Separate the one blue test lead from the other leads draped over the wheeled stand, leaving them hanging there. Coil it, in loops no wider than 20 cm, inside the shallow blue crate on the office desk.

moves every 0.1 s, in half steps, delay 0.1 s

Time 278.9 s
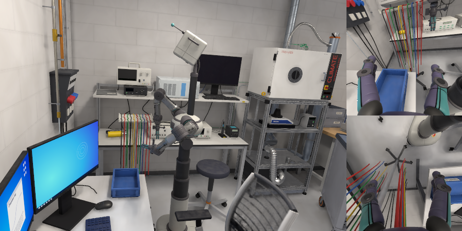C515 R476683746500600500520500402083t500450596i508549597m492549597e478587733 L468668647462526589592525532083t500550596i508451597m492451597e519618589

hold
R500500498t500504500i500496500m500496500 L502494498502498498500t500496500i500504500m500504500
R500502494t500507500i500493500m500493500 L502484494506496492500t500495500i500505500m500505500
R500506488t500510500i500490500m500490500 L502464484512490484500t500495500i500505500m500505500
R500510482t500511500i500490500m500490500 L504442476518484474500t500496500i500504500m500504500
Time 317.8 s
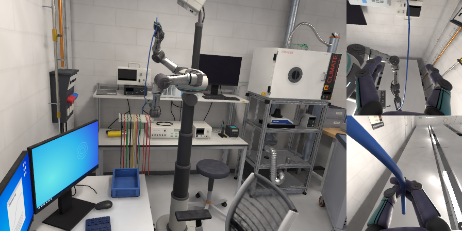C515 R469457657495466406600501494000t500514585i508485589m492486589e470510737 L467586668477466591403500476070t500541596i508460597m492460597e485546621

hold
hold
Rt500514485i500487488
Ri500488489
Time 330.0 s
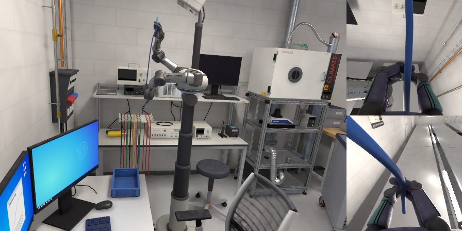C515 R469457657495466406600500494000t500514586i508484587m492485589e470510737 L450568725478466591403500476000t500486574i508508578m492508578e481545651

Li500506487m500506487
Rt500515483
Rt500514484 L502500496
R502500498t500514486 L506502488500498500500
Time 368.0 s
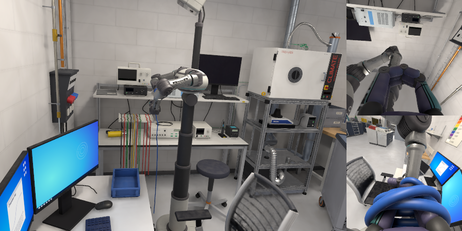C515 R481574659521523405408472472000t500522581i508482587m492483588e469559755 L466593686480487597402501480000t500484572i508512570m492512570e490554615

hold
Rt500503496
hold
hold
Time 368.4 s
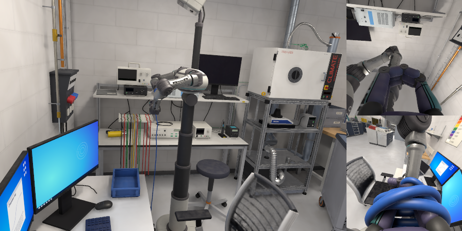C515 R481574659521523405408472472000t500522580i508482587m492483588e469559755 L466593685480487597402501480000t500483572i508512570m492512570e490554615

hold
hold
Rt500504495
hold
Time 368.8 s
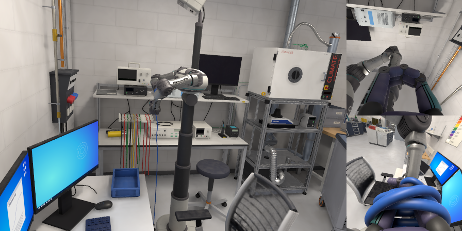C515 R481574659521523405408472472000t500522581i508482587m492483588e469559755 L466593686480487597402501480000t500484572i508512570m492512570e490554615

hold
hold
hold
hold
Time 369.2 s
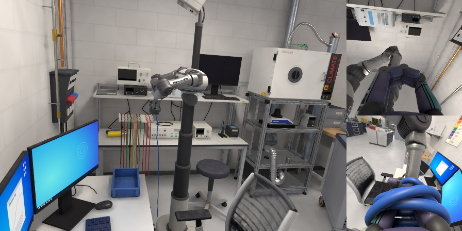C515 R481574659521523405408472472000t500522581i508482587m492483588e469559755 L466593686480487597402501480000t500484572i508512570m492512570e490554615

hold
hold
Rt500504494
hold
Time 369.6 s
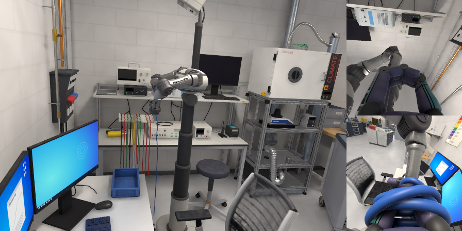C515 R481574659521523405408472472000t500522581i508482587m492483588e469559755 L466593686480487597402501480000t500483572i508512570m492512570e490554615

hold
Rt500503496
hold
hold
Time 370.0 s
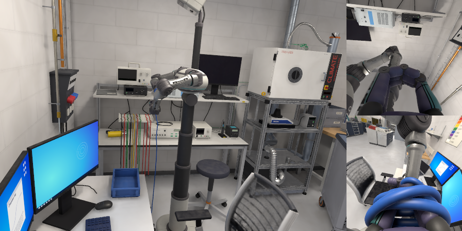C515 R481574659521523405408472472000t500522580i508482587m492483588e469559755 L466593686480487597402501480000t500484572i508512570m492512570e490554615

hold
hold
Rt500504495
hold
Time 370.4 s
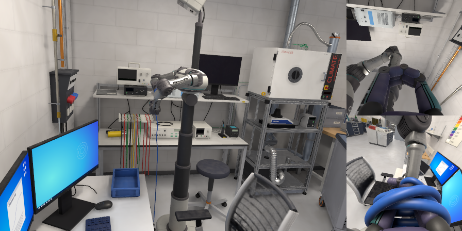C515 R481574659521523405408472472000t500522581i508482587m492483588e469559755 L466593686480487597402501480000t500484572i508512570m492512570e490554615

hold
hold
hold
hold
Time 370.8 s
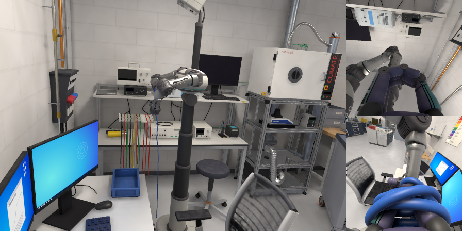C515 R481574659521523405408472472000t500522581i508482587m492483588e469559755 L466593686480487597402501480000t500483572i508512570m492512570e490554615

hold
hold
Rt500504494
hold
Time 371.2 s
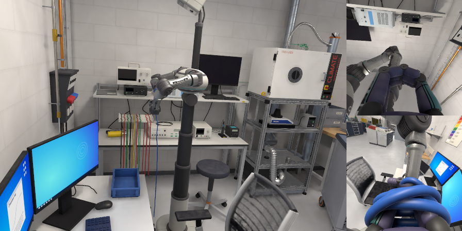C515 R481574659521523405408472472000t500522581i508482587m492483588e469559755 L466593686480487597402501480000t500484572i508512570m492512570e490554615

hold
Rt500503496
hold
hold
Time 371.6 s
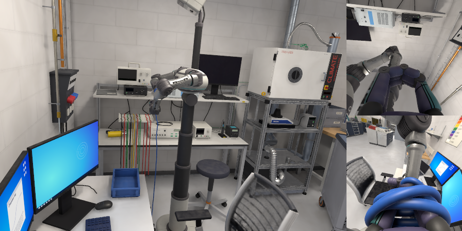C515 R481574659521523405408472472000t500522580i508482587m492483588e469559755 L466593686480487597402501480000t500484572i508512570m492512570e490554615

hold
hold
Rt500504495
hold
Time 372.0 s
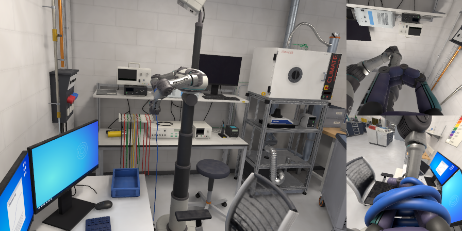C515 R481574659521523405408472472000t500522581i508482587m492483588e469559755 L466593686480487597402501480000t500483572i508512570m492512570e490554615

hold
hold
Rt500503496
hold
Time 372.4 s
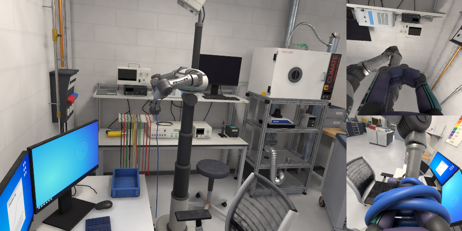C515 R481574659521523405408472472000t500522581i508482587m492483588e469559755 L466593686480487597402501480000t500484572i508512570m492512570e490554615

hold
Rt500504495
hold
Rt500504494
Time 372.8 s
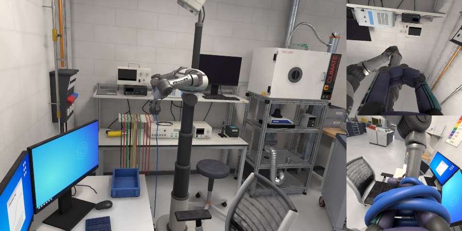C515 R481574659521523405408472472000t500522581i508482587m492483588e469559755 L466593686480487597402501480000t500484572i508512570m492512570e490554615

hold
Rt500503496
hold
hold
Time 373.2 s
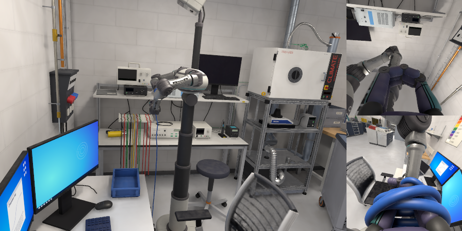C515 R481574659521523405408472472000t500522580i508482587m492483588e469559755 L466593686480487597402501480000t500483572i508512570m492512570e490554615

hold
Rt500504495
hold
Rt500504494
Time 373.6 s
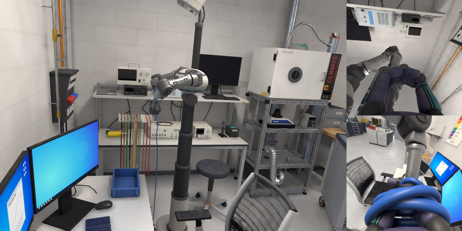C515 R481574659521523405408472472000t500522581i508482587m492483588e469559755 L466593686480487597402501480000t500484572i508512570m492512570e490554615

hold
Rt500503496
hold
hold
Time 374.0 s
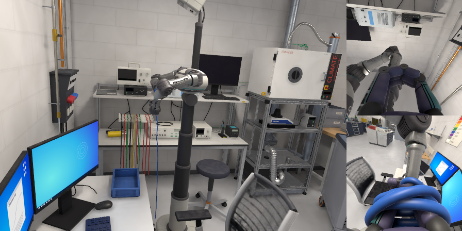C515 R481574659521523405408472472000t500522580i508482587m492483588e469559755 L466593686480487597402501480000t500484572i508512570m492512570e490554615

hold
hold
Rt500504495
Rt500504494
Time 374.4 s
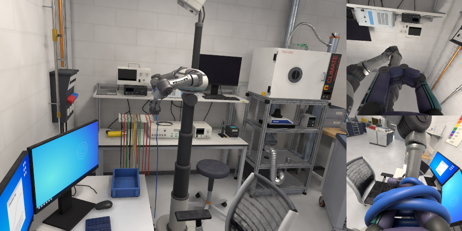C515 R481574659521523405408472472000t500522581i508482587m492483588e469559755 L466593686480487597402501480000t500483572i508512570m492512570e490554615

hold
Rt500503496
hold
hold
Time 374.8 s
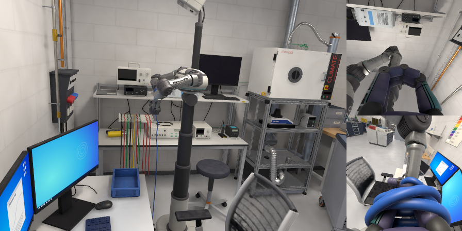C515 R481574659521523405408472472000t500522580i508482587m492483588e469559755 L466593686480487597402501480000t500484572i508512570m492512570e490554615

hold
hold
Rt500504495
hold
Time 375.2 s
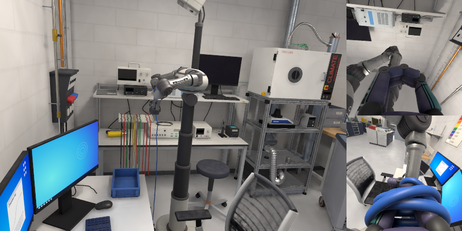C515 R481574659521523405408472472000t500522581i508482587m492483588e469559755 L466593686480487597402501480000t500484572i508512570m492512570e490554615

hold
hold
hold
hold
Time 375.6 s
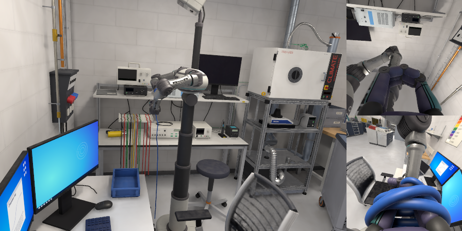C515 R481574659521523405408472472000t500522581i508482587m492483588e469559755 L466593686480487597402501480000t500483572i508512570m492512570e490554615

hold
hold
Rt500504494
hold
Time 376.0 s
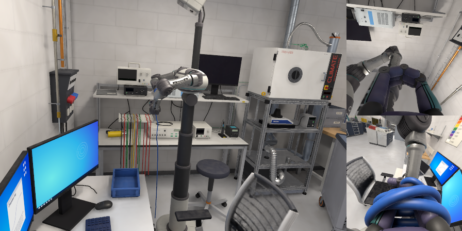C515 R481574659521523405408472472000t500522581i508482587m492483588e469559755 L466593686480487597402501480000t500484572i508512570m492512570e490554615

hold
Rt500503496
hold
hold
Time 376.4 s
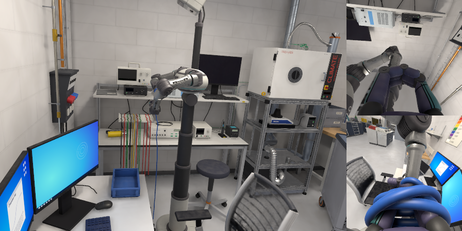C515 R481574659521523405408472472000t500522580i508482587m492483588e469559755 L466593686480487597402501480000t500484572i508512570m492512570e490554615

hold
hold
Rt500504495
R502500502500498502500i500491490e502504500
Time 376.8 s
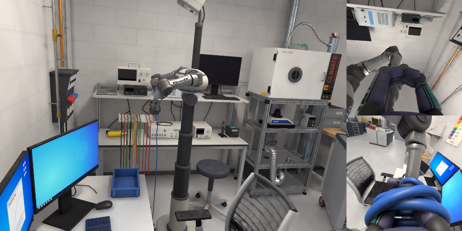C515 R481574659521523405408472472000t500522581i508482587m492483588e469559755 L466593686480487597402501480000t500483572i508512570m492512570e490554615

R512512506502488498500e506514500 L502502498
R520526508504478492500e514534500 L502502496
R524522508508472486500t500503496 L500500494498500500500
R526506506514470482500 L500498494
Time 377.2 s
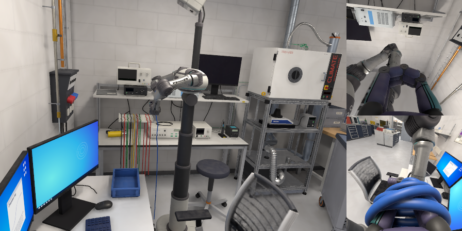C515 R484578661533524409411477462000t500522580i508482587m492483588e470563756 L466594685480487597402501480000t500484572i508512570m492512570e490555615

R528500508522468480500 L500500492496498500500
R530502510530464480500 L502500490
R532508516538462482500 L502500490496500498500
R534512524546462486500 L500502490496500498500
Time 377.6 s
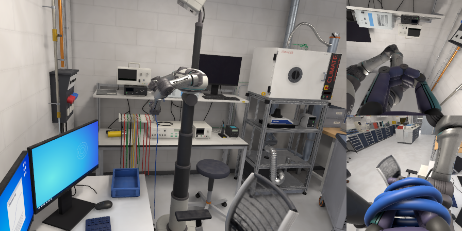C515 R491579664562535430424503435000t500522580i508482587m492483588e468563750 L467594683480490597402501480000t500484572i508512570m492512570e491553613

R530516534554462490500 L500502488494500498500
R526520544560462498500t500503497 L500502488
R514524554566466508500 L500502488496500500500
R500528562568468514500 L500502488494500498500
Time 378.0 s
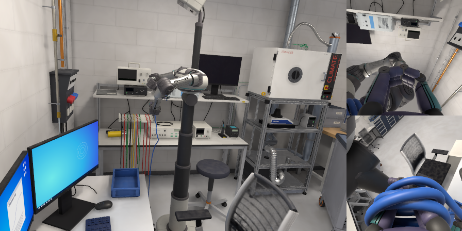C515 R496583672576554464442533425000t500522580i508483587m492483588e465557744 L466595680480492598402501480000t500483572i508512569m492512569e491552612

R482526566568472524500t500503496 L502502488494500498500
R466524566566476534500e490440466 L502502488494500498500
R448516556560480540500t500503495e492436462 L500500486
R436508546554484546500 L500502486496502500500
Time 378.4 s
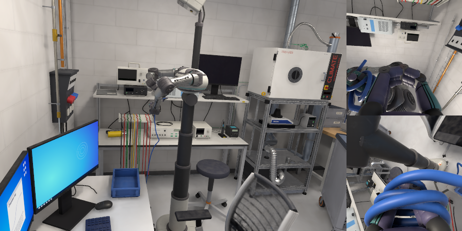C515 R489589689561577517445558440000t500522580i508482587m492483588e462542735 L466596677479497598402501479000t500484572i508512570m492512570e492550610

R430500532546488550500t500503496 L502502488496502500500
R428494522538490554500t500502498 L502500488496500498500
R434492512528492554500 L500502488496500498500
R438490502518494552500 L500502490496500500500
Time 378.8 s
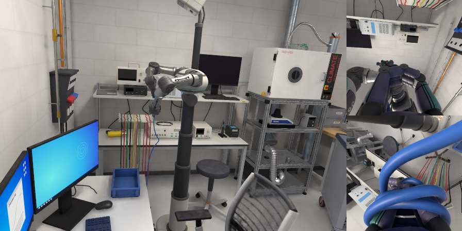C515 R474589694531585543429551451000t500523579i508483587m492484588e462534729 L467596675479500598402501479000t500484572i508512570m492512570e493549609

R444490496510496548500 L502500490496500500500
R450490492506496542500t500503497 L502500490
R458490490500498536500 L502502492498500498500
R468492492498498530500t500503496 L502502494
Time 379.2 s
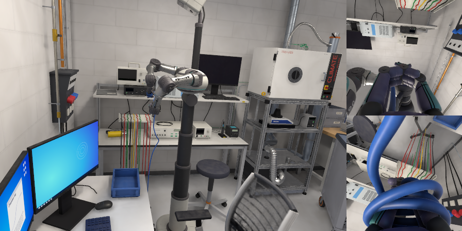C515 R462587693500586550417528452000t500523580i508482587m492483588e464528723 L467597673479502598402501479000t500483572i508512569m492512569e493548608

R480494494498498520500t500503495 L502500496498500500500
hold
Rt500502497
Rt500502498
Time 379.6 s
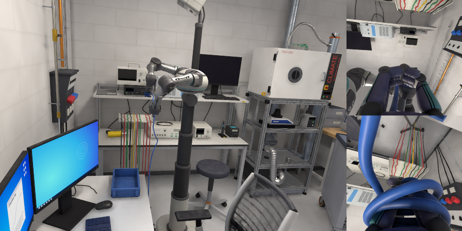C515 R458586692489586549415517451000t500523579i508483587m492484588e465526721 L467597672479504598402501479000t500483572i508512569m492512569e493547608

hold
hold
hold
Rt500503496
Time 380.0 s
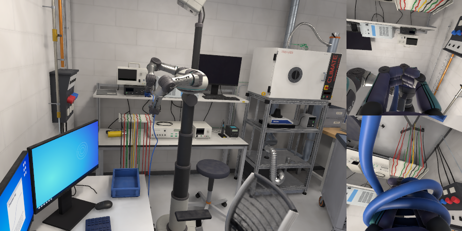C515 R458586692489586549415517451000t500523580i508482587m492483588e465526721 L467597672479504598402501479000t500484572i508512569m492512569e493547608

hold
hold
Rt500502498
hold
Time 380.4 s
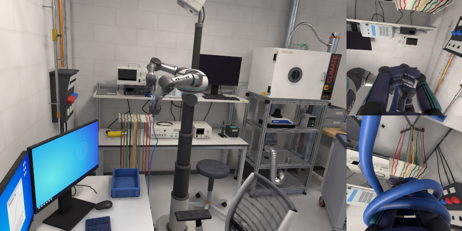C515 R458586692489586549415517451000t500523580i508483587m492484588e465526721 L467597672479504598402501479000t500483572i508512569m492512569e493547608

Rt500502497
hold
Rt500503496
hold
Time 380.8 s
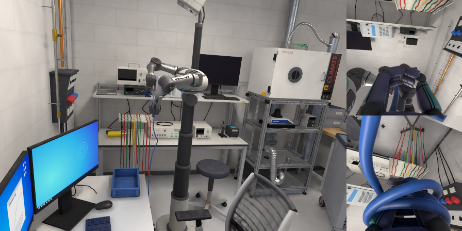C515 R458586692489586549415517451000t500523580i508482587m492483588e465526721 L467597672479504598402501479000t500483572i508512569m492512569e493547608

hold
hold
Rt500502498
hold
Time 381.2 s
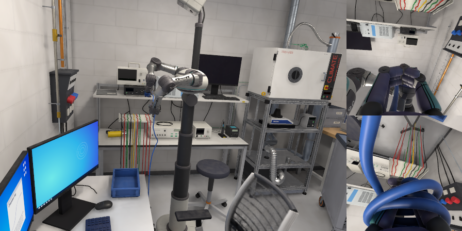C515 R458586692489586549415517451000t500523580i508482587m492484588e465526721 L467597672479504598402501479000t500484572i508512569m492512569e493547608

Rt500502497
hold
hold
hold
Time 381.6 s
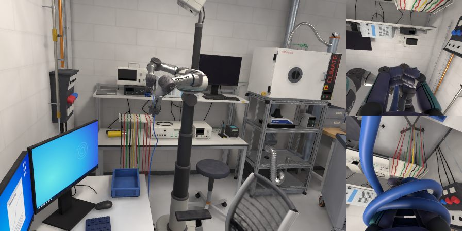C515 R458586692489586549415517451000t500523580i508482587m492483588e465526721 L467597672479504598402501479000t500483572i508512569m492512569e493547608

hold
hold
Rt500502498
hold
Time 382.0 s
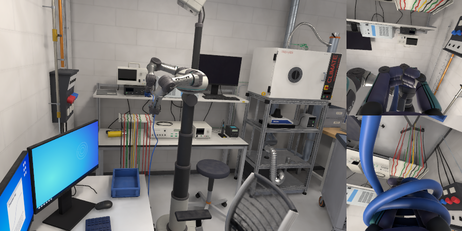C515 R458586692489586549415517451000t500523579i508482587m492483588e465526721 L467597672479504598402501479000t500484572i508512569m492512569e493547608

hold
hold
L502502494
L502504488
Rt500503496 L502506486
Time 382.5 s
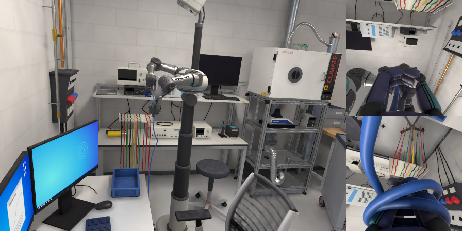C515 R458586692489586549415517451000t500523580i508482587m492483588e465526721 L467597672479504598402501479000t500484572i508512569m492512569e493547608

L504508484
L504508484
Rt500502498 L504508484
L504506486
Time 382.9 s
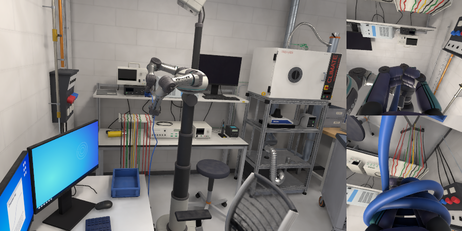C515 R458586691489586549414517451000t500523579i508483587m492484588e465526721 L467598669479504598402501479000t500483572i508512569m492512569e494548607

hold
Rt500502497
Rt500503496
hold
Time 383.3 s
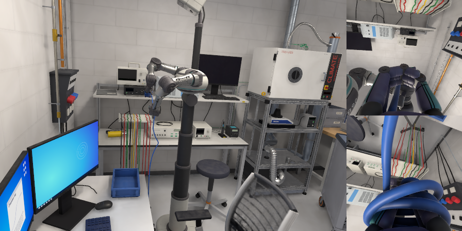C515 R458586691489586550414517451000t500523580i508483587m492484588e465526721 L467599669479504598402501479000t500484572i508512569m492512569e494548607

hold
Rt500503495 L504504486
Rt500502497 L504506482
L504508480
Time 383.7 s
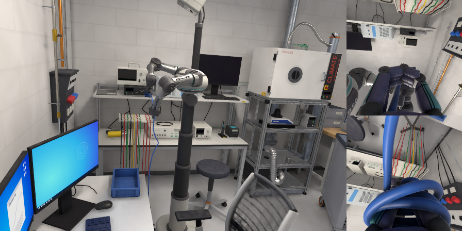C515 R458586691489586550414517451000t500523579i508483587m492484588e465526720 L467599668479504598402501479000t500483572i508512569m492512569e494548607

L504510480
hold
hold
hold
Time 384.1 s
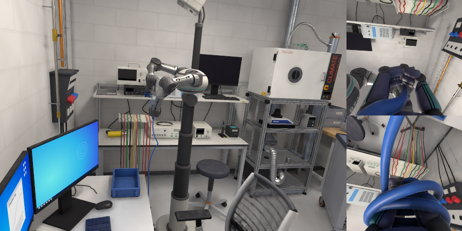C515 R458586692489586550414517451000t500523580i508482587m492483588e465526721 L467600666479504598402501479000t500483572i508512569m492512569e495549606

hold
hold
hold
hold
